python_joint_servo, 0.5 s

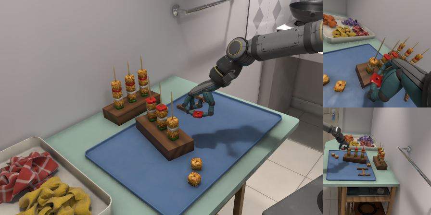R joints 48 4 64 110 32 44 -29, 428 198 118, -25 24 -94, 84 54 -8, 14, tips 14 20 90, 15 56 92, 5 37 55. Torso joints 384. Base. Camera -141 634 578, 75 -42 -51, -51 -86 -5
arm.servo_j([0.835, 0.066, 1.116, 1.928, 0.552, 0.774, -0.504])
arm.gripper.move(0.014)
arm.move_thumb(0.014, 0.020, 0.090)
arm.move_index(0.015, 0.056, 0.092)
arm.move_middle(0.005, 0.037, 0.055)
torso.move(0.384)
base.move(0.000, 0.000, 0.000)

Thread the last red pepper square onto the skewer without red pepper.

arm.servo_j([0.651, 0.010, 1.117, 1.674, 0.028, 0.761, 0.498])
arm.gripper.move(0.000)
arm.move_thumb(0.014, 0.023, 0.089)
arm.move_index(0.016, 0.051, 0.090)
arm.move_middle(0.005, 0.037, 0.054)
